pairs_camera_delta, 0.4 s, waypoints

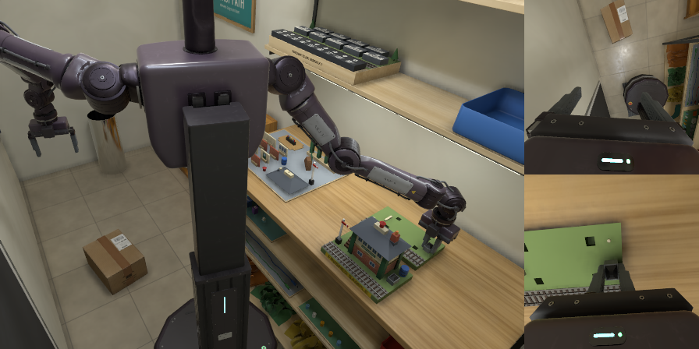R 570 246 1236, -4 80 59, 60 50 -63, 23. L -727 -85 1291, -5 81 59, 95 -14 28, 110. Base. Camera 941, 5 -80 -59

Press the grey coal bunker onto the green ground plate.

R: position x=-1 y=+8 z=+5 rotation rx=-0.3 ry=+0.2 rz=+0.2 grip=-23 | L: position x=+0 y=+0 z=+0 rotation rx=+0.1 ry=+0.0 rz=+0.0 | base forward=+0 left=+0 turn_left=+0.0
